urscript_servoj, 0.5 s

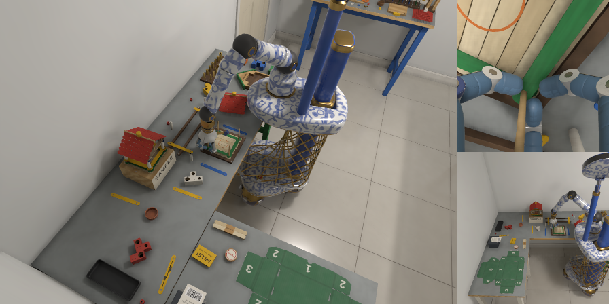R joints -48 50 1 100 -1 30 -27, 375 358 17, 0 1 -100, 24 97 1, 17, tips 0 -19 133, 13 8 132, -13 8 131. Torso joints 583. Base. Camera 140 1222 1183, 9 -59 -80, -98 -19 3
servoj([-0.8401, 0.8773, 0.0106, 1.7421, -0.0093, 0.5157, -0.4715])
rq_move(224)
set_thumb([0.000, -0.019, 0.133])
set_index([0.013, 0.008, 0.132])
set_middle([-0.013, 0.008, 0.131])
set_torso([0.583])
set_base([0.000, 0.000, 0.0000])

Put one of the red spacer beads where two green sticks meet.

servoj([-0.8256, 0.7463, 0.0232, 1.7631, -0.0113, 0.6308, -0.4790])
rq_move(204)
set_thumb([0.000, -0.022, 0.133])
set_index([0.019, 0.011, 0.133])
set_middle([-0.019, 0.011, 0.132])
set_base([0.000, 0.000, 0.0001])
